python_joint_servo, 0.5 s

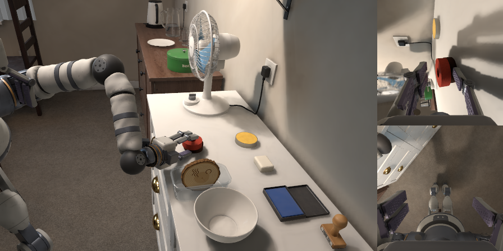R joints 164 6 86 68 -43 -108 69, 343 4 1091, 0 0 -100, 0 -100 0, 120. L joints 138 25 28 89 -116 -98 53, 509 449 843, 15 96 -24, -3 -24 -97, 52. Torso joints 369. Camera 889 -194 1371, -44 73 -52, 84 54 5
right.servo_j([2.859, 0.101, 1.505, 1.194, -0.747, -1.888, 1.204])
right.gripper.move(0.120)
left.servo_j([2.404, 0.429, 0.491, 1.552, -2.027, -1.719, 0.917])
left.gripper.move(0.052)
torso.move(0.369)

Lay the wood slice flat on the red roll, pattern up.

right.servo_j([2.858, 0.101, 1.504, 1.195, -0.747, -1.887, 1.204])
left.servo_j([2.515, 0.380, 0.587, 1.575, -1.864, -1.719, 1.034])
